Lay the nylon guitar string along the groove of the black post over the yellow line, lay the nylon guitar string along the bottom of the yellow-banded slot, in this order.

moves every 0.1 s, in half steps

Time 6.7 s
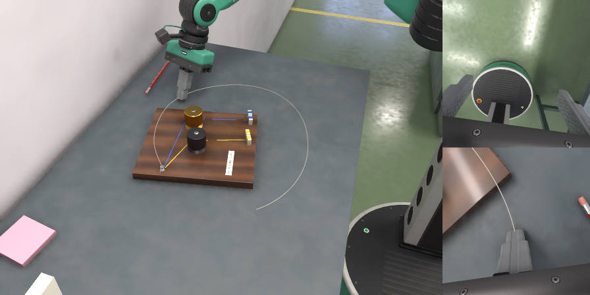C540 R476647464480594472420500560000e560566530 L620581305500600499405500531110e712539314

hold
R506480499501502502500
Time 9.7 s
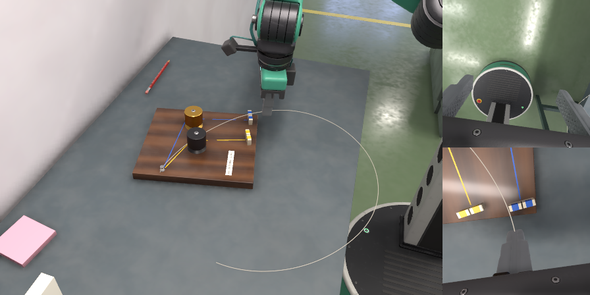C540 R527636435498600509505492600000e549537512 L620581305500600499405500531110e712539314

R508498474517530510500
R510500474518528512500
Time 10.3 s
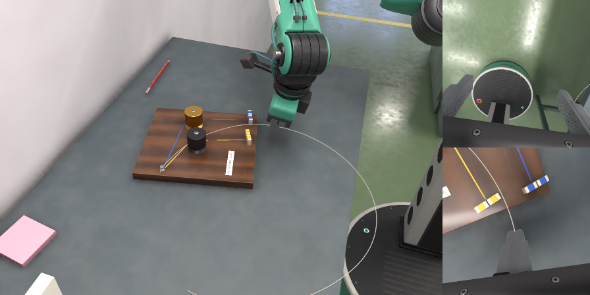C540 R530638425488595529527475593000e529545495 L620581305500600499405501531110e712539314

R511504484
hold
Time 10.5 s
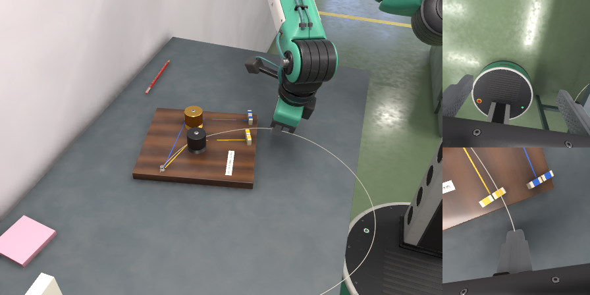C540 R531639424486594530527474593000e526548491 L620581305500600499405501531110e712539314

hold
hold
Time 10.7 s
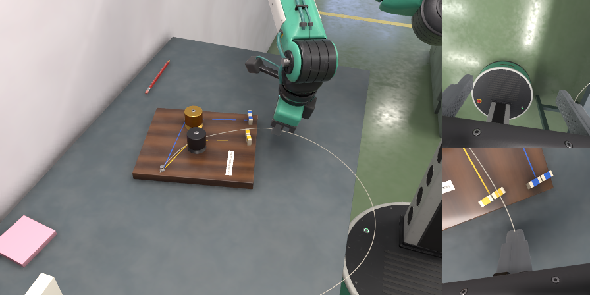C540 R531639424486594530527475593000e526548491 L620580305500600499405500531110e712539314

R505502506501500502500
R509506511
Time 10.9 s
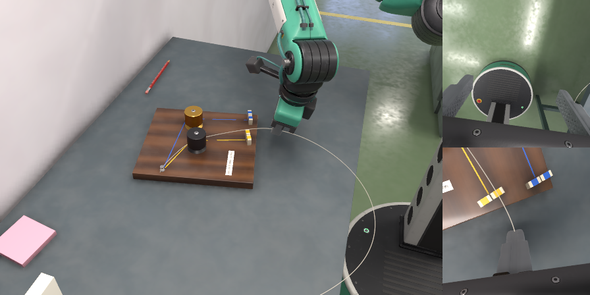C540 R531639424485594530527474593000e526548491 L620581305500600499405500531110e712539314

R509510511501498502500
R505512506501498502500
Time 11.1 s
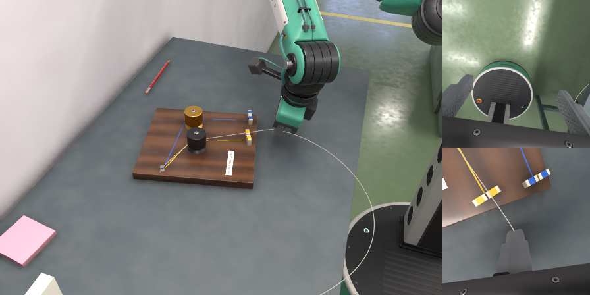C540 R532641425484594531527474593000e526547491 L620581305500600499405500531110e712539314

R504512498502500504500
R504510489502500504500
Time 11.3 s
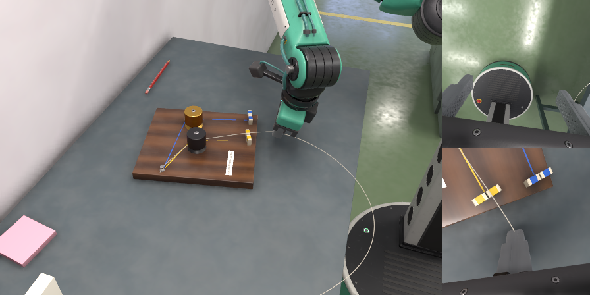C540 R532642425483594531527474593000e525548490 L620581305500600499405500531110e712539314

R503508483502498504500
R505504482502498504500
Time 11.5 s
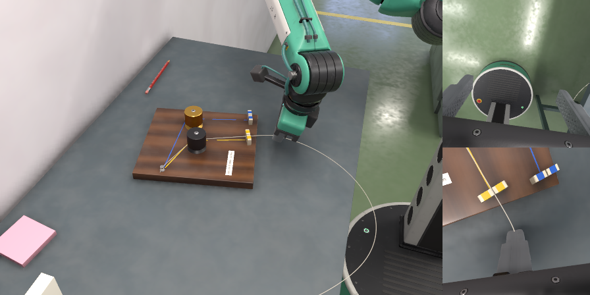C540 R532643423482593532526474593000e523551488 L620581305500600499405501531110e712539314

R503502483501500506500
R501504487501498506500
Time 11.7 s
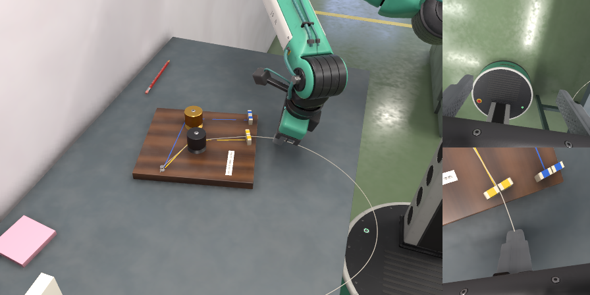C540 R532644421479593532527474593000e521554486 L620581305500600499405501531110e712539314

R503506497501498506500
R504508509503498507500
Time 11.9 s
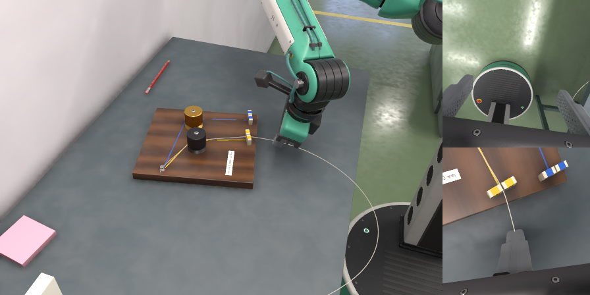C540 R532645421477592532527474593000e520555485 L620581305500600499405501531110e712539314

R504506518503498507500
R503504521
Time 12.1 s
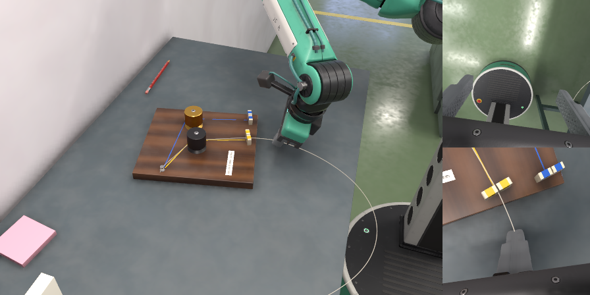C540 R532646423475591533527474593000e520555485 L620581305500600499405501531110e712539314

hold
R502498505501500502500
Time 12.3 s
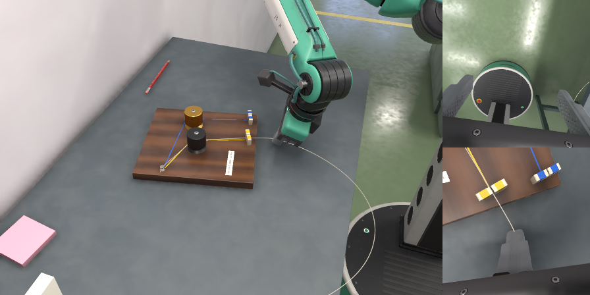C540 R532646424474591533527474593000e520554485 L620580305500600499405500531110e712539314

R503498501
R503498501500500500500
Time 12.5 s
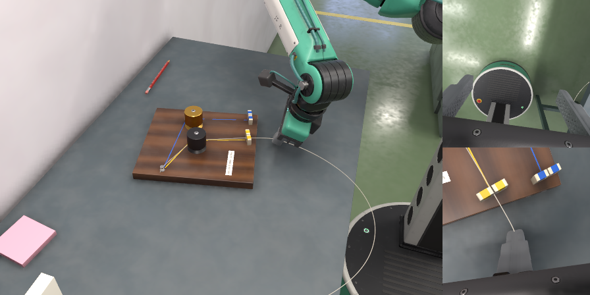C540 R532646424474591533527474593000e520554485 L620581305500600499405501531110e712539314

R503498503500498500500
R502496504500490500500
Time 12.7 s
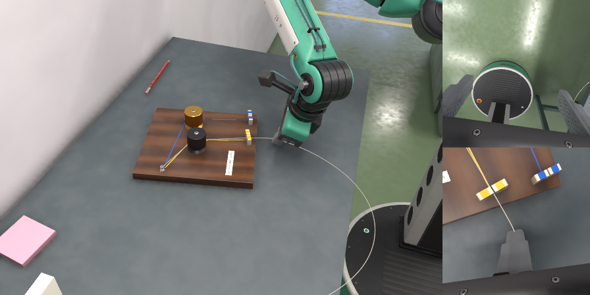C540 R532646424473591533526474593000e520554485 L620581305500600499405501531110e712539314

R502494504500482500500
R501494502500478500500
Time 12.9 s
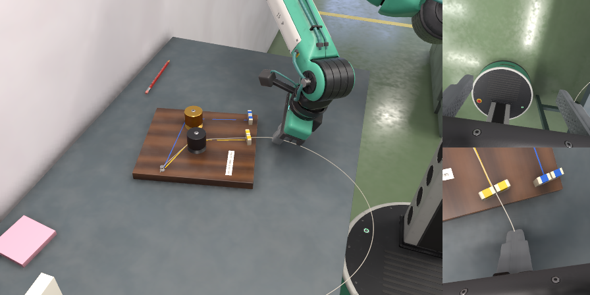C540 R532645424471591531518474595000e521553486 L620581305500600499405501531110e712539314

R498494501500478500531
R496496502500486500500
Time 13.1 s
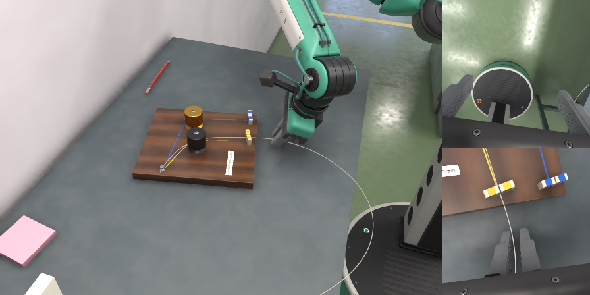C540 R531645424469591529511474596022e522551486 L620581305500600499405500531110e712539314

hold
R502498499
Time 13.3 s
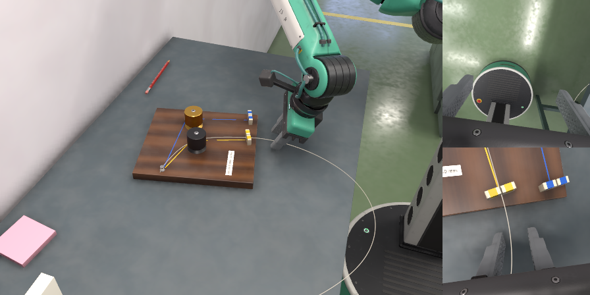C540 R531645424469591528510474596031e522550487 L620581305500600499405500531110e712539314

R502494499500500500504
R504480500498502496500
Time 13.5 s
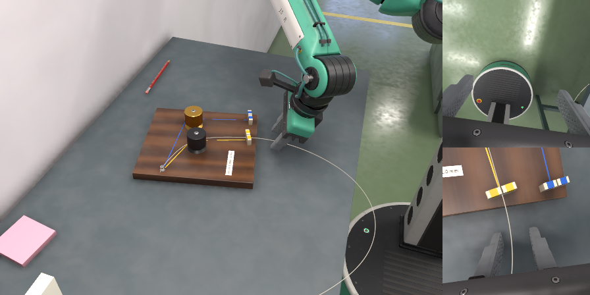C540 R531644424469591528510474596035e522551487 L620581305500600499405501531110e712539314

R506462504499502492506
R506442513497502488500
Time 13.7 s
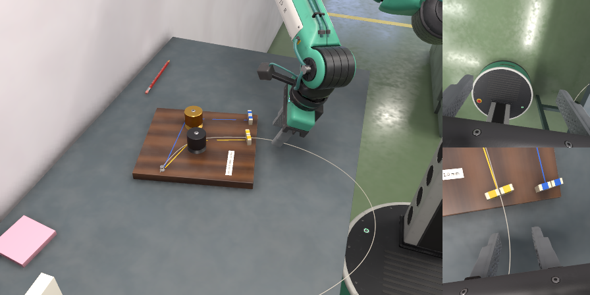C540 R532640424473592528510474596041e524548489 L620581305500600499405501531110e712539314

R502428523494500485500e564446561
R491428543489496485500e594438583
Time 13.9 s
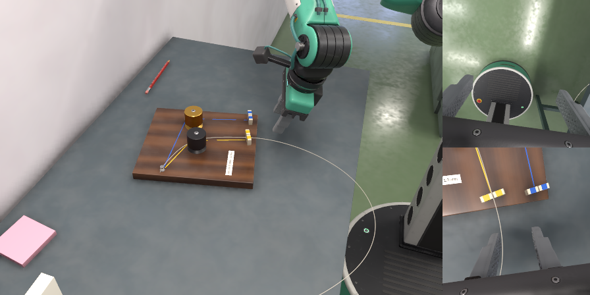C540 R531632427478594525508476597041e531542495 L620581305500600499405500531110e712539314

R480438564487490486500e616440593
R475446577488488488500e625456593
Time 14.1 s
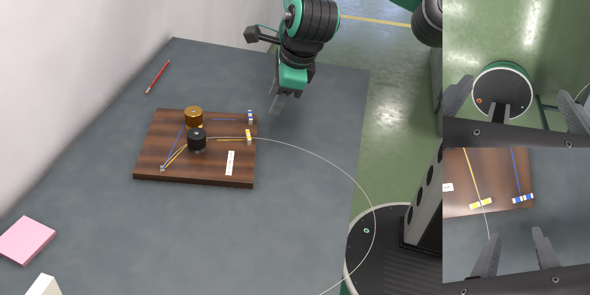C540 R528626434482596520503480598041e543535505 L620580305500600499405500531110e712539314

R476452579489486490500e620482589
R479456575489486490500e604524587
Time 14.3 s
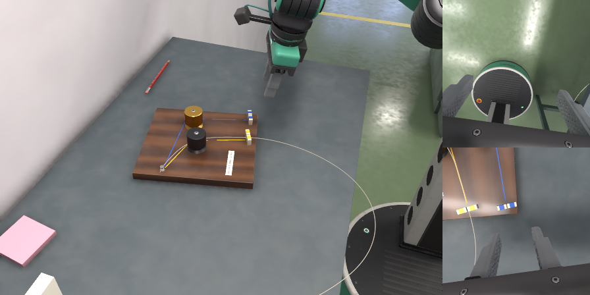C540 R526621442484598515497484599041e557533515 L620580305500600499405500531110e712539314

R480460568490486491500e582558582
R485470550492490492500e549570561
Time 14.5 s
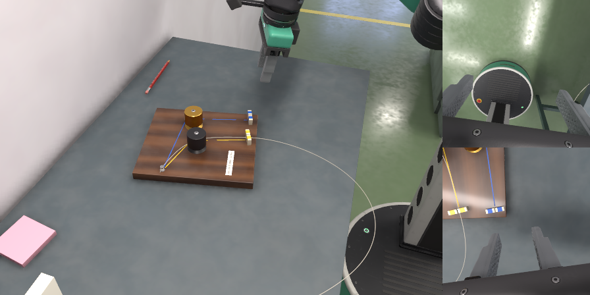C540 R523617449487599510492488599041e567538525 L620580305500600499405500531110e712539314

R490480533496494495500e523560538
R498488516e507534516
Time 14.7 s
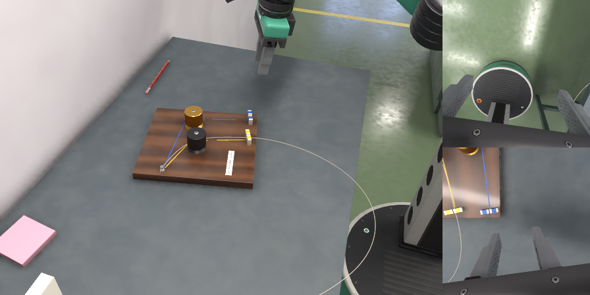C540 R522616452488599509490490599041e570545529 L620581305500600499405501531110e711539314

hold
hold
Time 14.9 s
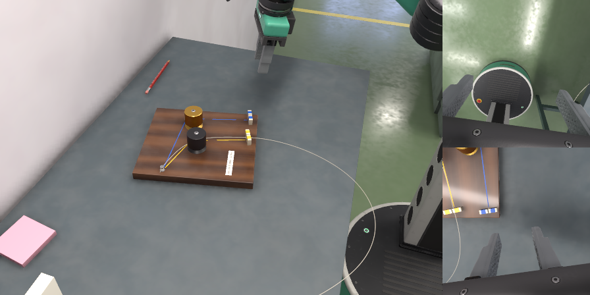C540 R523615452488599509490490599041e571547530 L620581305500600499405500531110e711539314

hold
R501498502
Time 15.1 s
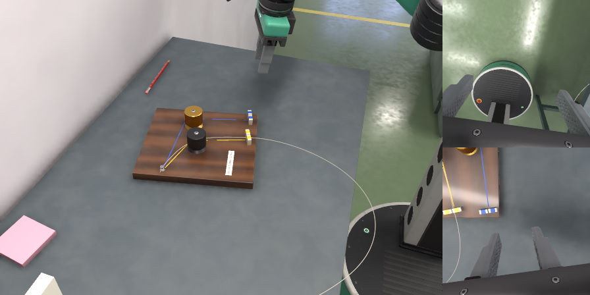C540 R523615452488599509490489599041e570547530 L620581305500600499405500531110e712539314

hold
hold
